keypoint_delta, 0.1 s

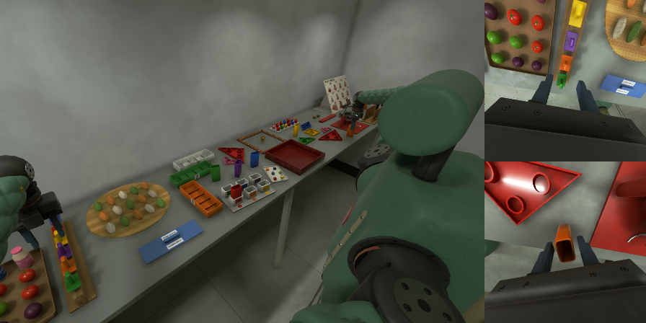R 790 640 1487, 0 100 0, 37 0 93, 46. L -516 513 408, 0 100 0, 74 0 67, 46. Base. Camera 1515, 1 54 84, 100 -2 0

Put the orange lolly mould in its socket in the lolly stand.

R500500501509500521491500477 L500500500 B500500500
